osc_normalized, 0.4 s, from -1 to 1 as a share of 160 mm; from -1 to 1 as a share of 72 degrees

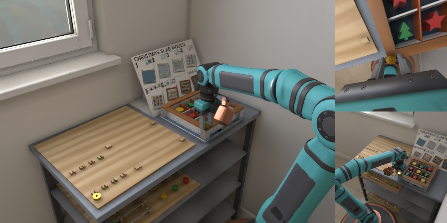R 350 -267 86, 0 0 -100, -47 -89 0, 35. Camera 114 744 753, 32 -80 -51, -93 -38 1

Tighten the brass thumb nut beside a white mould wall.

[0.001, -0.005, 0.003, 0.001, 0.001, 0.619, 0.27]
